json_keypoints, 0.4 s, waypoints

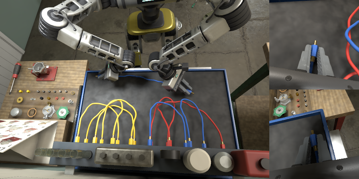R 345 -270 23, -6 -74 -67, -100 8 0, 15. L 461 130 24, 38 64 -67, 86 -51 0, 15. Base. Camera 735 -30 748, -38 -10 -92, 4 99 -12
{"right": {"points": [353.0, -180.9, 103.5, 362.5, -271.2, 23.3, 328.0, -268.3, 23.4]}, "left": {"points": [415.7, 53.8, 104.5, 475.7, 121.3, 23.6, 446.0, 138.9, 23.7]}, "base": [0.0, 0.0, 0.000]}

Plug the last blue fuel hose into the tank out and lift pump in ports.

{"right": {"points": [346.8, -150.5, 197.7, 381.2, -227.0, 111.2, 361.6, -230.5, 108.9]}, "left": {"points": [414.6, 80.5, 194.5, 484.7, 132.5, 111.5, 469.6, 146.1, 109.7]}}
